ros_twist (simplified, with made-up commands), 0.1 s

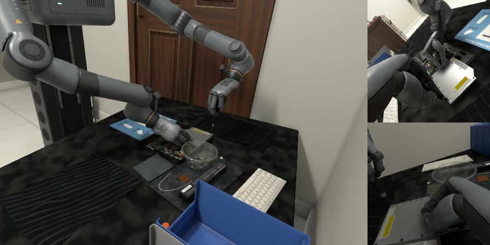R 473 162 533, 25 74 -63, 95 -32 1, 0, tips 17 38 122, 24 50 125, 6 44 71, -13 40 63. L 527 277 625, 1 -5 -100, 16 99 -5, 7, tips 17 -34 123, 24 -57 124, 6 -59 124, -14 -43 56. Base. Camera 883 -468 960, -50 74 -44, 81 59 7

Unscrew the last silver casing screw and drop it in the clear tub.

right_twist: {linear: {x: 0.000, y: 0.000, z: 0.000}, angular: {x: 0.00, y: 0.00, z: 0.00}}
right_gripper: {position: 0.000}
right_thumb: {thumb_x: 0.000, thumb_y: 0.000, thumb_z: 0.000}
right_index: {index_x: 0.000, index_y: 0.000, index_z: 0.000}
right_middle: {middle_x: 0.000, middle_y: 0.000, middle_z: 0.000}
right_ring: {ring_x: 0.000, ring_y: 0.000, ring_z: 0.000}
left_twist: {linear: {x: -0.007, y: 0.011, z: -0.009}, angular: {x: -0.09, y: -0.09, z: -2.18}}
left_gripper: {position: 0.000}
left_thumb: {thumb_x: 0.000, thumb_y: 0.000, thumb_z: 0.000}
left_index: {index_x: 0.000, index_y: 0.000, index_z: 0.000}
left_middle: {middle_x: 0.000, middle_y: 0.000, middle_z: 0.000}
left_ring: {ring_x: 0.000, ring_y: 0.000, ring_z: 0.000}
cmd_vel: {linear: {x: 0.000, y: 0.000}, angular: {z: 0.00}}
